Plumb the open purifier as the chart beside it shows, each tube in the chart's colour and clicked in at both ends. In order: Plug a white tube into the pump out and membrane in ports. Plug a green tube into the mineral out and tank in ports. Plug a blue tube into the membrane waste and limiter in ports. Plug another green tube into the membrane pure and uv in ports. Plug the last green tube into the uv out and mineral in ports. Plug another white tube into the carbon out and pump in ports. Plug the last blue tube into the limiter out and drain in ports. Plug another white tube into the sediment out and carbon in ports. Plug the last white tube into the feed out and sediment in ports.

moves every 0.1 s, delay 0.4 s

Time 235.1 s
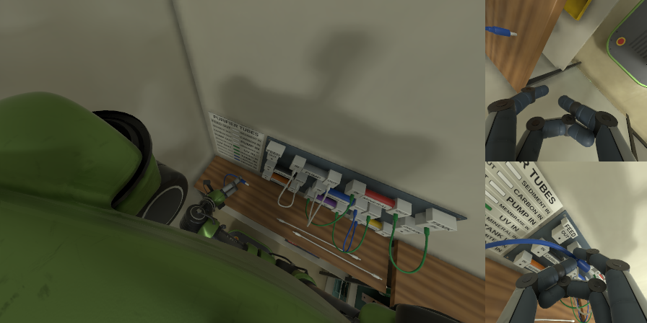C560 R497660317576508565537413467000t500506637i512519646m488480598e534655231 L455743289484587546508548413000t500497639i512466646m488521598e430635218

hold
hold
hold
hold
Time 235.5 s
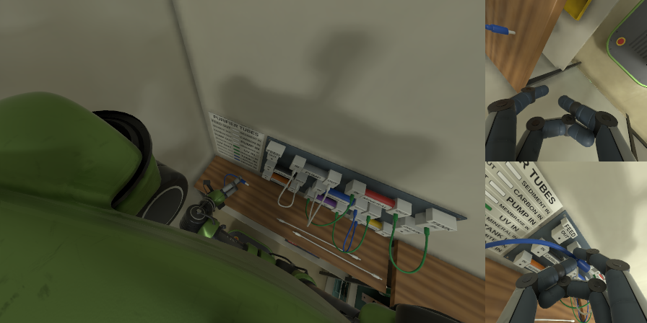C560 R497660317576508565537413467000t500506637i512519646m488480598e534655231 L455743289484587546508548413000t500497639i512466646m488521598e430635218

hold
hold
hold
hold
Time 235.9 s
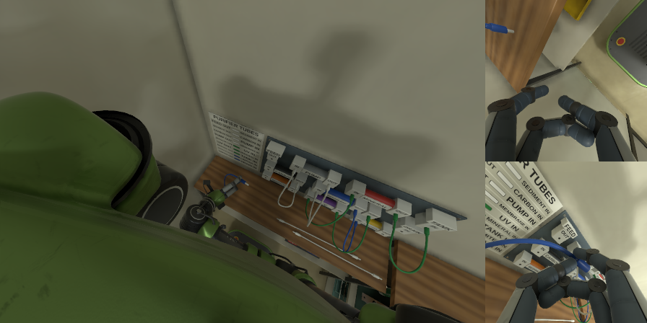C560 R497660317576508565537413467000t500506637i512519646m488480598e534655231 L455743289484587546508548413000t500497639i512466646m488521598e430635218

hold
hold
hold
hold
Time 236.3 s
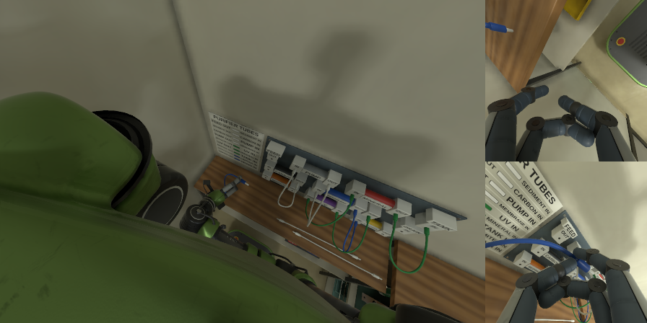C560 R497660317576508565537413467000t500506637i512519646m488480598e534655231 L455743289484587546508548413000t500497639i512466646m488521598e430635218

hold
R501501499
R502505499
R502510499500501501500
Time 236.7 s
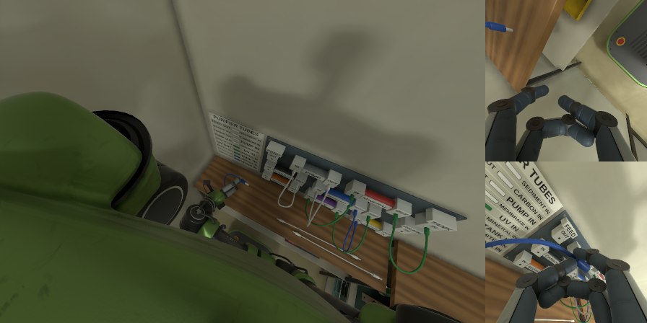C560 R497660317576508565537413467000t500506637i512519646m488480598e534655231 L455743289484587546508548413000t500497639i512466646m488521598e430635218

R502516499499501501500
R503521499498500501500
R505525497497500501500
R508528495496500502500
R513530492494500503500
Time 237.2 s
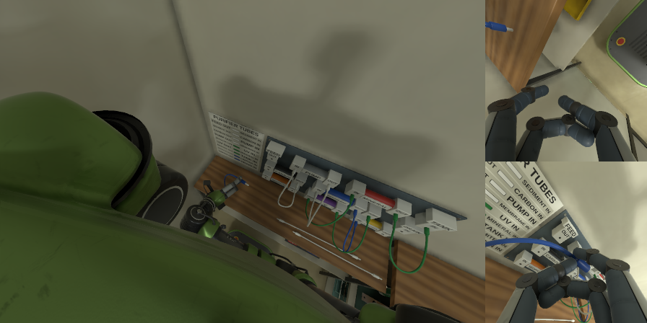C560 R497662317576508565537413467000t500506637i512519646m488480598e535655231 L455743289484587546508548413000t500497639i512466646m488521598e430635218

R519532490492500504500
R524533487491500504500
R528534485490500504500
R531535482489500505500
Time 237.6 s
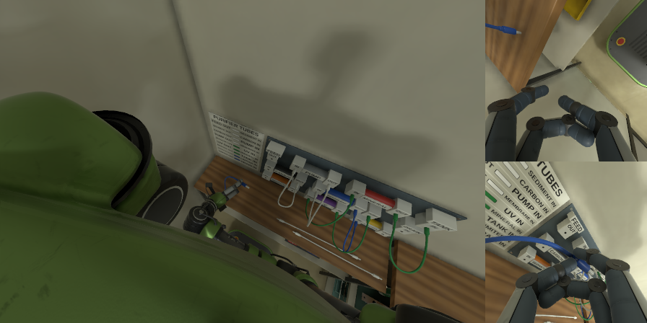C560 R498670316576511564538413470000t500506637i512519646m488480598e537655230 L455743289484587546508548413000t500497639i512466646m488521598e430635218

R534536481488500505500
R535536480487500505500
R536536480487500505500 L501500500
R535536480488500505500
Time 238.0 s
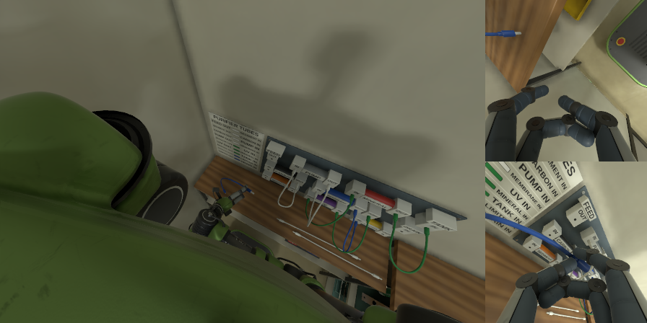C560 R505680313575520563542412478000t500506637i512519646m488480598e544657226 L455743289484587546508548413000t500497639i512466646m488521598e430635218

R536536480488501506500
R535537480488501505500 L501500501
R534537480487500505500 L502500502
R533538481487500505500 L503500506
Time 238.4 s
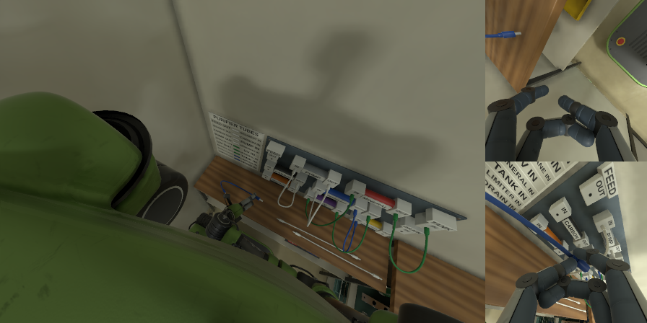C560 R516692307574532559547412490000t500506636i512519646m488480598e554658220 L455743289484587546508548413000t500497639i512466646m488521598e429635218

R531538481487500505500 L505500509501501500500
R529539482488500505500 L506500513
R528539483488500505500 L508500516502501500500
R527540483488500506500 L509500518
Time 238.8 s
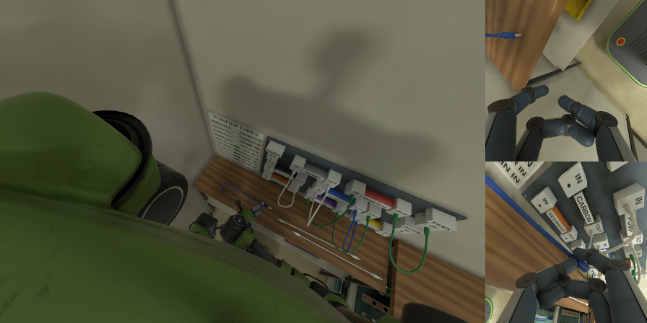C560 R528705300572545553552415503000t500506636i512519646m488480598e561658214 L455743290484587546508548413000t500497639i512466646m488521598e429635219

R526540484488500506500 L509500519502500501500
R526540484488500505500 L509500519
R526540484488500505500 L509500519502501501500
R526540484488500505500 L509500519
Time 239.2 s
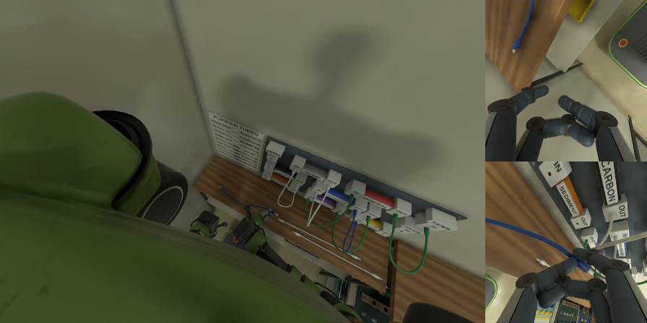C560 R536718294569556546556419514000t500506636i512519646m488480598e565657208 L457743295484586548507549413000t500497639i512466646m488521598e431638221

R526540483488500505500 L509500519
R526540484488500505500 L509500519502501500500
R526539484488500505500 L509500520
R524537486489500505500 L510501521502501501500
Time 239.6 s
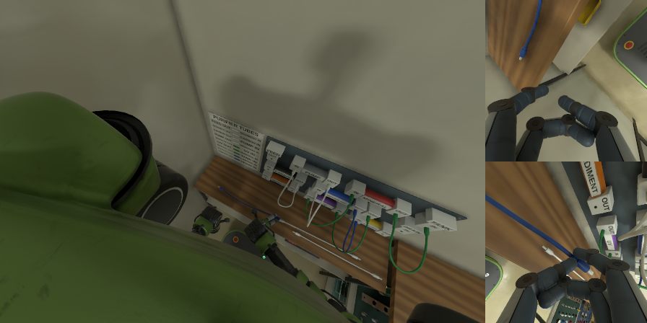C560 R544730289566565538561424524000t500506636i512519646m488480598e566656204 L460743301484585549506551414000t500497639i512466646m488521598e431641225

R520534487490500504500 L510502522502501501500
R515530491493500503500 L511504523502501501500
R511525493495500502500 L512506525502501501500
R507521496 L513507527503501500500
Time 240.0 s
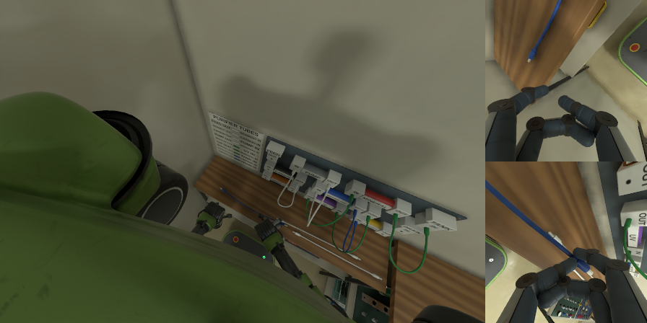C560 R551742284562572531564430533000t500506636i512519646m488480598e563656202 L462743306484585551505552415000t500497639i512466646m488521598e434644229

R503517498 L513508529503501500500
R501515499 L513508529503501500500
R500514499 L514509529502501501500
R500513499 L514510528502501501500
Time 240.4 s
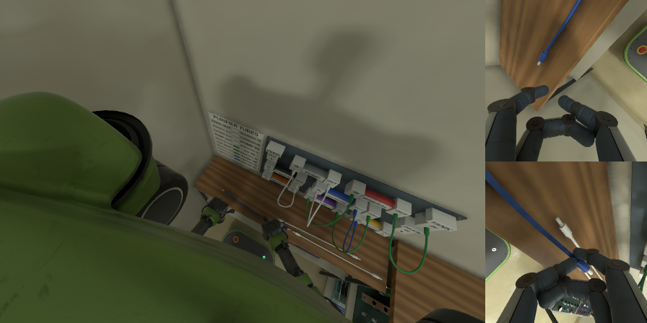C560 R556751281560576525566435538000t500506636i512519646m488480598e561657203 L466745313484583553504554416000t500497639i512466646m488521598e437647235

R500512499 L513510526502501501500
R500510500 L510511522502501500500
R500508500 L508512517502501500500
L505513511
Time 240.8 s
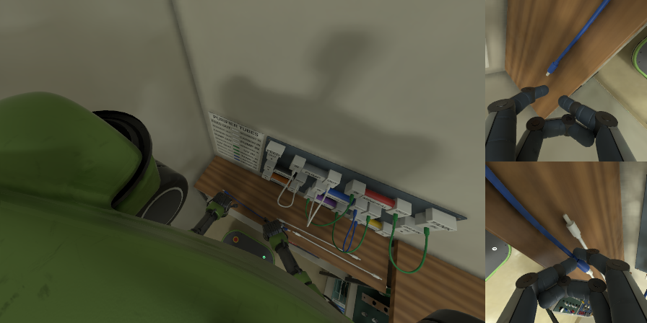C560 R557756281560576524566436538000t500506636i512519646m488480598e560657206 L470747322484582555503556417000t500497639i512466646m488521598e441651242

L503512506
L501509502
L500505500
hold
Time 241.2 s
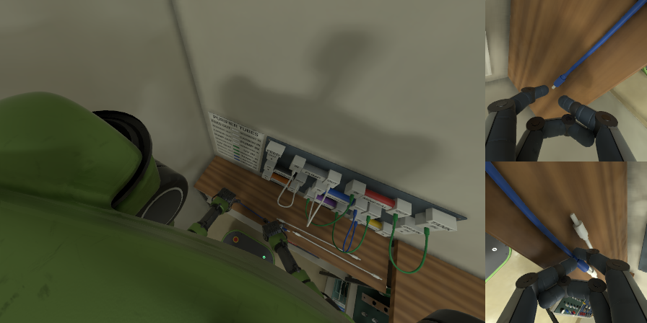C560 R557759281560576524566436538000t500507636i512519646m488480598e559657207 L473751329484580557502558419000t500497639i512466646m488521598e444654247

hold
hold
hold
hold
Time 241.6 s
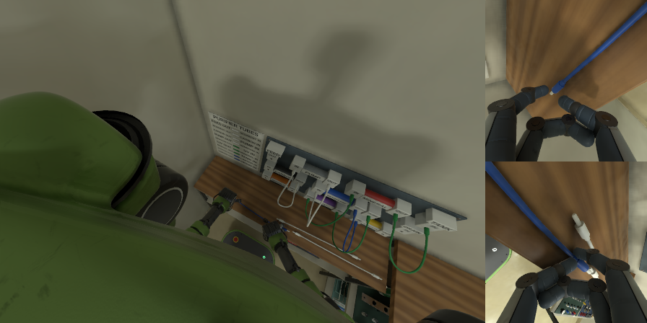C560 R557760281560576524566436538000t500507636i512519646m488480598e559657207 L474754330484580558501558419000t500497639i512466646m488521598e445654249

R499500500
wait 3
R500500499
hold
hold
L501503503500505500500
L502506506500510500500
L502510507500512500500
L502512506500510501500
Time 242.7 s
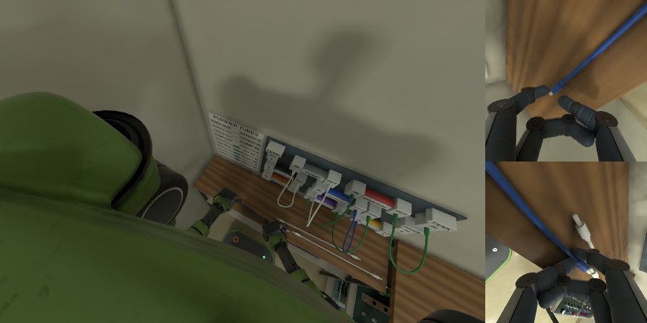C560 R556760281560576524566436538000t500507636i512519646m488480598e559657207 L474754330485580558501558419000t500497639i512466646m488521598e445654249

L501513504500507501500
L501511502
hold
L500504500
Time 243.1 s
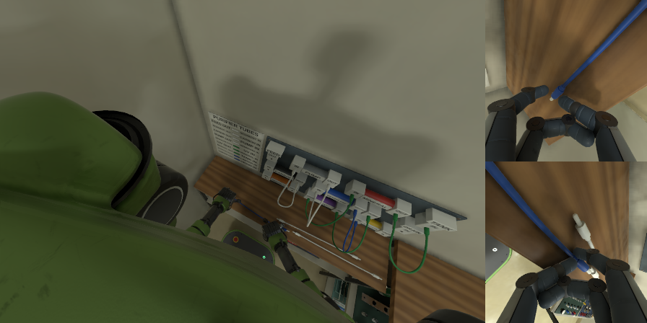C560 R556760281560576524566436538000t500507636i512519646m488480598e559657207 L474757332490580559493558419000t500497639i512466646m488521598e447655250

hold
Lt500499499
Lt500499500
hold
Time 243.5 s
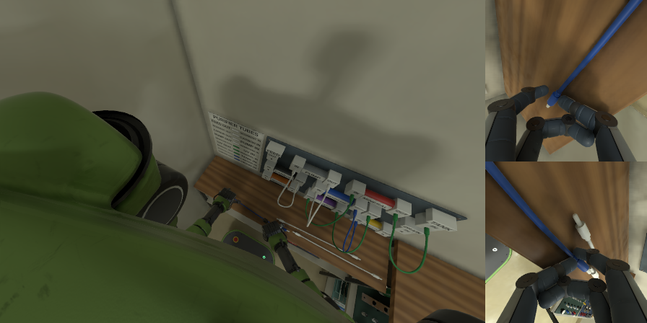C560 R556760281560576524566436538000t500507636i512519646m488480598e559657207 L475759333492580559490558419000t500496639i512466646m488521598e448655252

Lt500498499i500510500
Li500520500
Lt500497498i500524497
Lt500495497i500524494
Lt500493497i500527490
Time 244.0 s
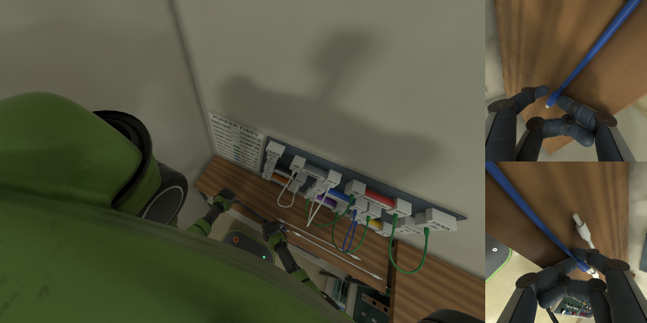C560 R556760281560576524566436538000t500507636i512519646m488480598e559657207 L475760333492580559490558419000t500496638i512467646m488521598e448655252

Lt500491495i500529486
Lt500490494
Lt500488493
Lt500486492
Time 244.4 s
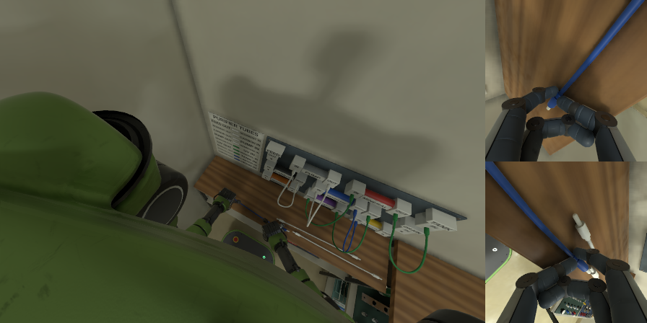C560 R556760281560576524566436538000t500507636i512519646m488480598e559657207 L475759333492580559490559420000t500495638i512482647m488521598e448655252

Lt500485490
hold
hold
R499493499 L500493499
